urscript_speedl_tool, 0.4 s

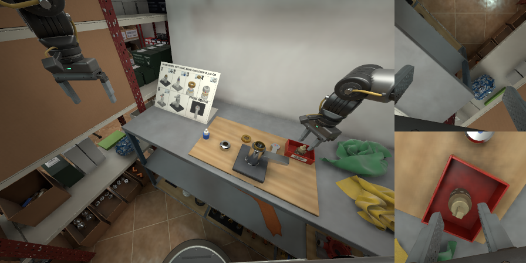R 487 450 388, 0 100 0, -17 0 99, 43. L -346 232 396, 0 100 0, -100 0 -4, 110. Base. Camera 541, 0 70 72, 100 0 0

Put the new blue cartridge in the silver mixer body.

speedl(in_tool([0.177, 0.077, -0.053, 0.00, 0.00, 0.00]), a=5) # right
rq_move(155) # right
speedl(in_tool([0.000, 0.000, 0.000, 0.00, 0.00, 0.00]), a=5) # left
rq_move(0) # left
set_base([0.000, 0.000, 0.000])
